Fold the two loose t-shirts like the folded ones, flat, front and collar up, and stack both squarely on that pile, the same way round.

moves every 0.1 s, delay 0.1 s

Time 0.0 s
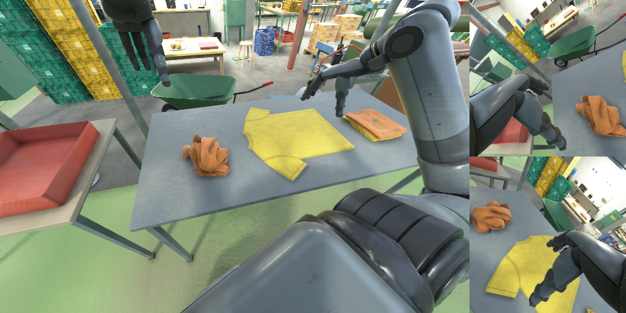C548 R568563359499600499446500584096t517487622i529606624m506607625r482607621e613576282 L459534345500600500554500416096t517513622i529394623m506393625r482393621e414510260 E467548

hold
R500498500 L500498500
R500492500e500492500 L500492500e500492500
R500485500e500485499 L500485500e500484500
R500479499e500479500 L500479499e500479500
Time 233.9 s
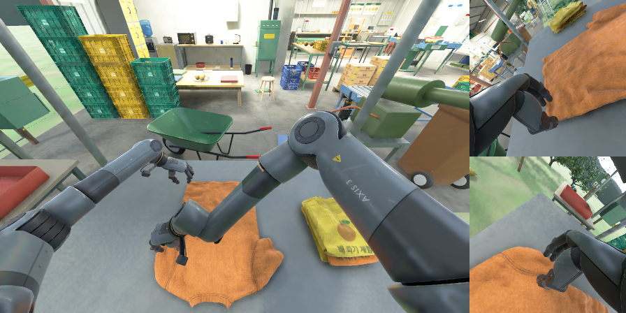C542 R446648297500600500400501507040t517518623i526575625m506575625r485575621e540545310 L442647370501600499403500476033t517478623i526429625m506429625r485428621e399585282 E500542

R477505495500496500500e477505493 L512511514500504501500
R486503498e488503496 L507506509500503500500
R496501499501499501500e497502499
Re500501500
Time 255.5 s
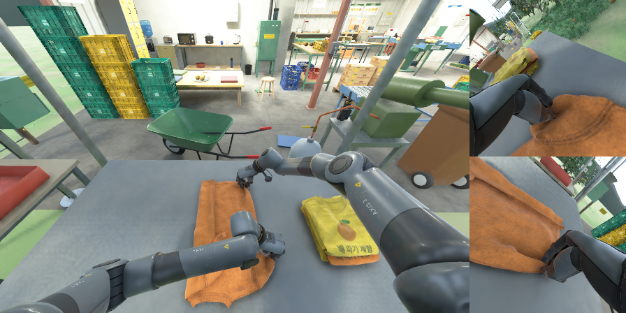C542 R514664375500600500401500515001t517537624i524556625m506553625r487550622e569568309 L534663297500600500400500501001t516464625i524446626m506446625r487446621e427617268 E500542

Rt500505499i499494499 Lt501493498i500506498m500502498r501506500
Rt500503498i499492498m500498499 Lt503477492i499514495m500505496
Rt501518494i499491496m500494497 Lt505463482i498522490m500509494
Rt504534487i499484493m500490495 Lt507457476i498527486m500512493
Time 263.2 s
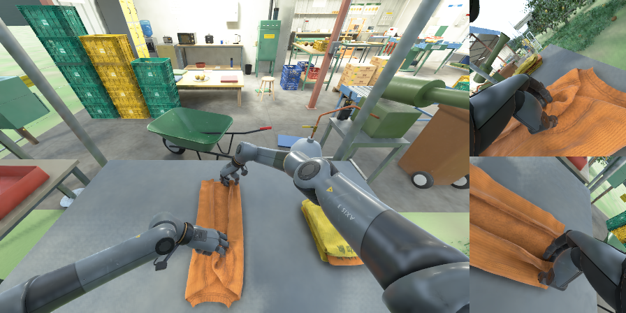C542 R497661376519598497403519514029t517524623i526569624m506570624r485569621e552573308 L484658296519598500402519500030t517477623i526430625m506430625r485431621e386594243 E500542

R498500500501500505500 L495500500500500505500
R496501499501500506500 L493500500500500506500
R494501499501500507500 L491499500500500507500
R492501499501500507500 L489499500500500507500
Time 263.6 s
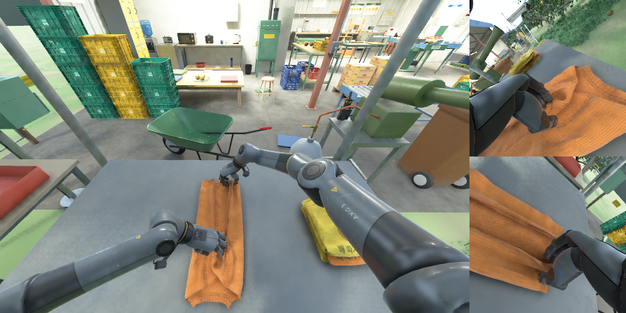C542 R496661376512599499402512514028t517524623i526569624m506569624r485569621e554574308 L482657297511599500401511500029t517476623i526431625m506431625r485431621e385593244 E500542

R490500500501500507500 L487500499500500507500
R486500500501500506500 L484500499500500506500
R483501500500500504500 L481500499
R482500500500501502500 L478500500500500501500
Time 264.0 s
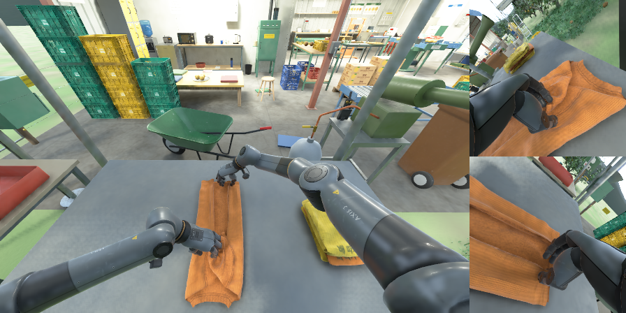C542 R491661376502600500401502514028t517524623i526569624m506569624r485569621e554577307 L476657296501600500400501500029t517476623i526431625m506431625r485431621e383590244 E500542

R484499499 L477499501
R489494497500503500500 L479496501500499501500
R495488496500504500500 L482493501500497501500
R498483494501504500500 L485490502500496500500
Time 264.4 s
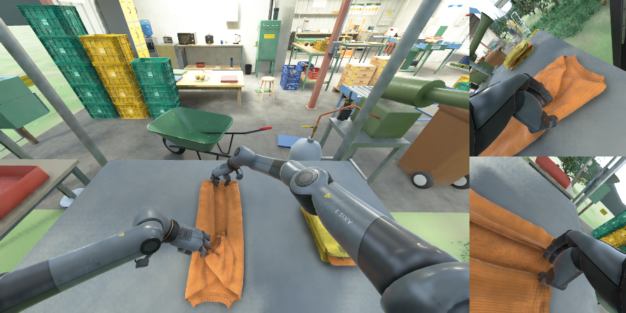C542 R485660375500600500401500517028t517524623i526569624m506569624r485569621e551577306 L466657297500600500400500499029t517476623i526431625m506431625r485431621e380583242 E500542

R499481492500504500500 L487488503500496500500
R499480491500504501500 L488487504500496500500
R499482492500503501500 L490488503500497500500
R500488495500502500500 L495492502
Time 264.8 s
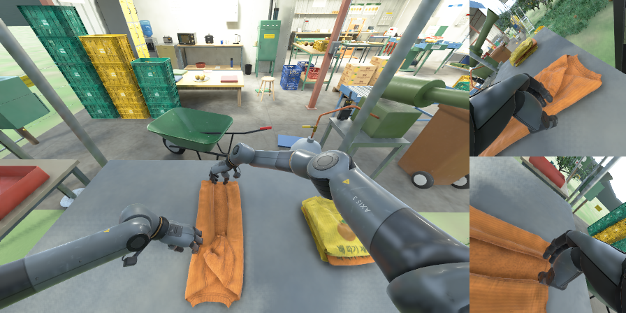C542 R484653372500600500403500523028t517524623i526569624m506569624r485569621e559567310 L460652298500600500400500493029t517476623i526431625m506431625r485431621e376574240 E500542

hold
hold
hold
hold
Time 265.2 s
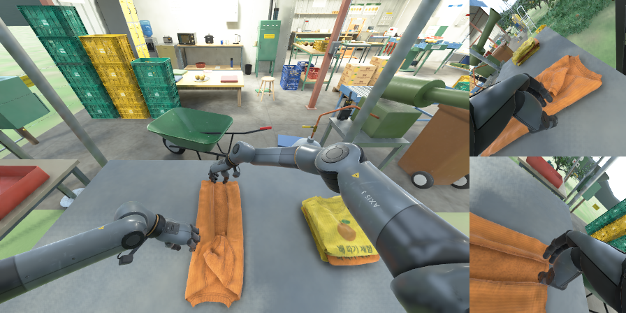C542 R484650371500600500403500525028t517524623i526569624m506569624r485569621e562563310 L459649299500600500400500492029t517476623i526431625m506431625r485431621e376572239 E500542

hold
R500498500 L500498500
R500492500e499492500 L500492500e500494498
R500484500e499483500 L500484500e501486498
R500477500e500477500 L500478499e500478499
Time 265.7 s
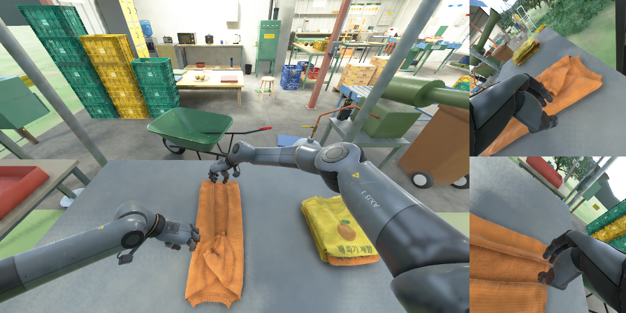C542 R484649371500600500403500525028t517524623i526569624m506569624r485569621e562562310 L459649298500600500400500492029t517476623i526431625m506431625r485431621e376571239 E500542

R500474499e501475501 L500474499e499475500
R501475500e501476501 L500475500e499476500
R501477500e501477500 L500477500e500477500
R500478500e500478500 L500478500e500478500
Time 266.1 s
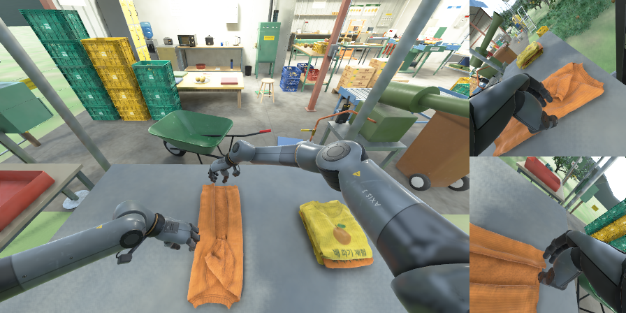C542 R484648371500600500403500525028t517524623i526569624m506569624r485569621e562562310 L458648299500600500400500492029t517476623i526431625m506431625r485431621e375571239 E500542

R500478500e500479500 L500478500e500479500
R500482500e499482500 L500482499e500482500
R500489500e498487499 L500489499e501487500
L500496500
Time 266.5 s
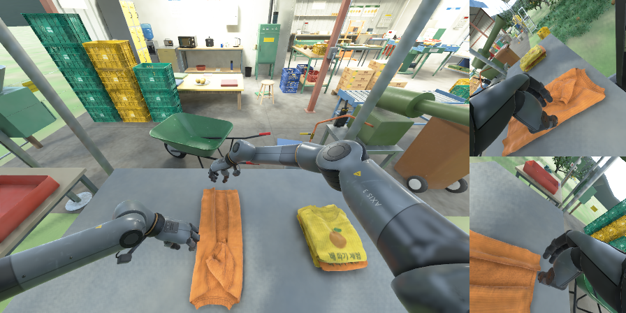C542 R484648371500600500403500525028t517524623i526569624m506569624r485569621e562562310 L458648298500600500400500492029t517476623i526431625m506431625r485431621e375571239 E500542

hold
hold
hold
hold
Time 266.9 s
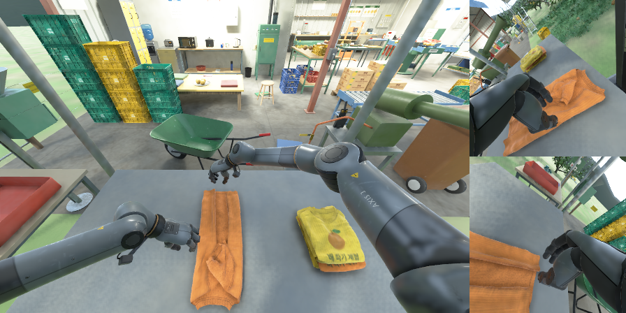C542 R484650371500600500403500525028t517524623i526569624m506569624r485569621e562563310 L458649298500600500400500492029t517476623i526431625m506431625r485431621e376572239 E500542

R508499490500502501500t500496500i500504500m500504500r500504500 L500500497500497499500t500503500i500496500m500496500r500496500
R515499480500505501500 L500502494500494499500
R519499474501506501500 L501503491501492499500
R520499472501506502500 L502503490501492499500
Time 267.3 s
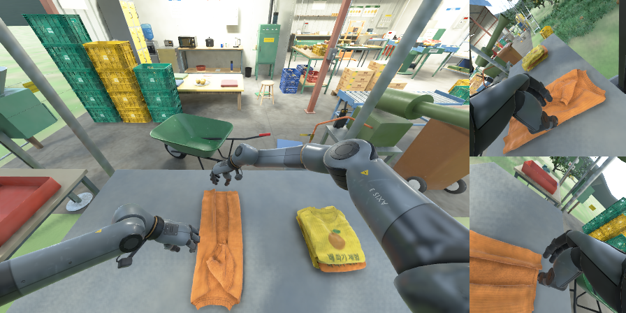C542 R487650367500600500404499528034t517522623i526572624m506572624r485572621e568560310 L459650297501600500401501488033t517478623i526428625m506428625r485428621e376571237 E500542

R521500470500507502500 L501503490501492498500t500501500
R520501469500508501500 L502504490500491498500
R517501472500507501500 L502505491500492498500e507520470
R514501476500505501500 L503504494501494498500e520547451
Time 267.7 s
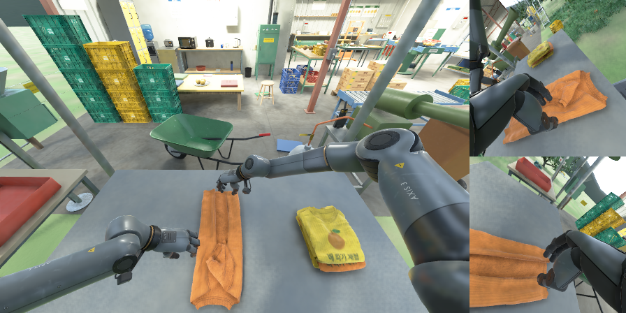C542 R496650354497600502408497539036t517520623i526573624m506573624r485573621e580551307 L459651293503600501403503475036t517479623i526427625m506427625r485427621e375570231 E500542

R513501477500505501500 L501504494501494499500e538563437
R512501477500505501500 L500504494501493500500e557567435
R511501478500505501500 L499504494501493500500e572561441
R511502479500505501500 L499504494501494500500e578548454
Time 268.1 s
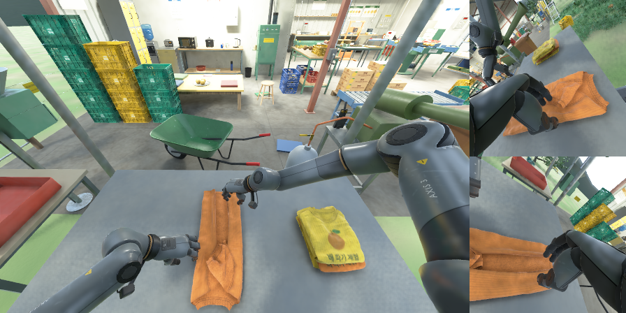C542 R502651344496600503411495546036t517520623i526573624m506573624r485573621e587547305 L460654291506600503406506465036t517479623i526427625m506427625r485427621e391594207 E500542

R511502477500506501500 L501505493500493500500e583536464
R511504470500507501500 L502507491500491499500e591525470
R510504463500509501500 L502508489501490498500e589511475
R508504459501510502500 L503509488501489498500e572498481
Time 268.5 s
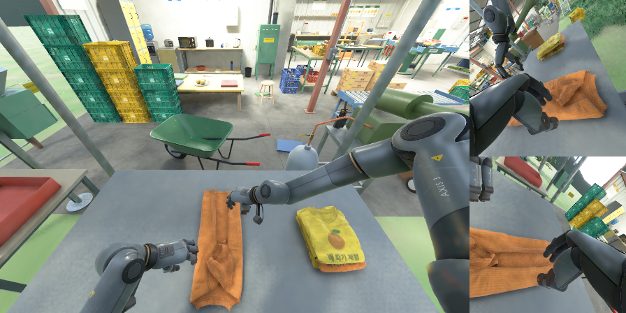C542 R506651333494600504416493554036t517520623i526573624m506573624r485573621e589542303 L459656287507600504411508454036t517479623i526427625m506427625r485427621e427610189 E500542

R506504458501510502500e504503498 L503509489501489499500e548489483
R503506457501510501500e512518496 L503510489501489499500e524484482
R500508457502511501500e518534493 L503510489501488498500e507481480
R500511457502511502500e521547488 L503510489501488498500e500479480
